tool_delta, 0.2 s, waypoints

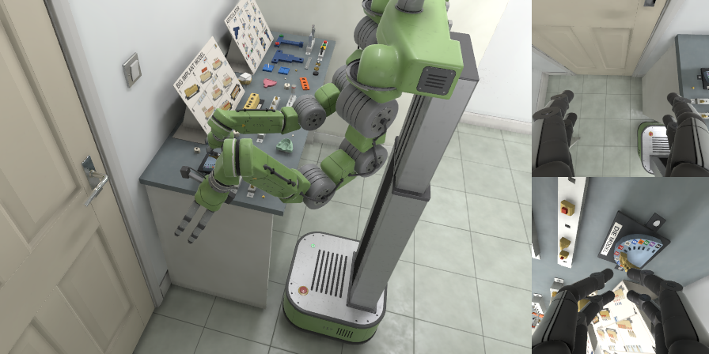R -141 998 1126, -12 87 48, -97 0 -24, 18, tips 18 -17 147, 18 17 147, -18 17 147, -18 -17 147. L -149 787 638, -44 89 12, 26 0 97, 126, tips 18 74 147, 18 -74 147, -18 -74 147, -18 74 147. Base. Camera 1085, 2 71 70, 100 -3 0

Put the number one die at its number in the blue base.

R500498491491500483499t500499500i500500500m500501500r500500500 L500500500 B500500500
